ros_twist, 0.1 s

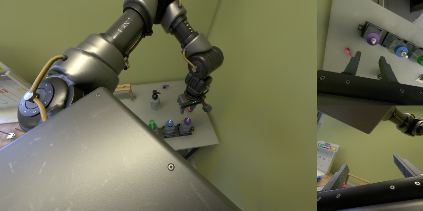R 154 172 263, 14 85 50, 78 -41 47, 110. L 432 158 188, 0 0 -100, -88 48 0, 45. Base. Head 43 56. Camera 101 48 708, 41 38 -83, 68 -73 0

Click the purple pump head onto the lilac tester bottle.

right_twist: {linear: {x: 0.000, y: 0.000, z: 0.000}, angular: {x: 0.00, y: 0.00, z: 0.00}}
right_gripper: {position: 0.110}
left_twist: {linear: {x: 0.125, y: 0.210, z: -0.082}, angular: {x: -0.02, y: -0.04, z: 1.04}}
left_gripper: {position: 0.045}
cmd_vel: {linear: {x: 0.000, y: 0.000}, angular: {z: 0.00}}
head: {pan: 0.00, tilt: 0.00}
